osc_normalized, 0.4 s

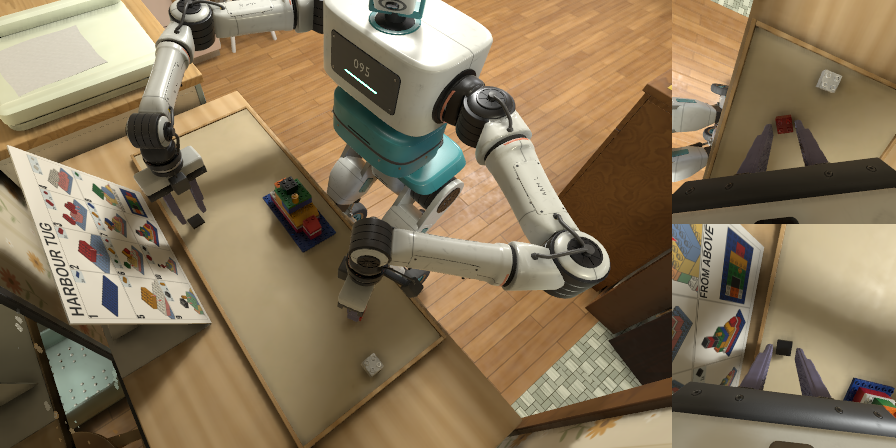R 558 -115 53, 0 0 -100, -100 -3 0, 42. L 403 307 54, 0 0 -100, 89 45 0, 41. Base. Camera 638 489 816, -36 -40 -84, -77 64 2

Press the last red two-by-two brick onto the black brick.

[0.000, 0.000, 0.000, 0.000, 0.000, 0.000, 0.35, 0.000, 0.004, -0.027, 0.000, 0.000, 0.000, 0.35, 0.000, 0.000, 0.000]
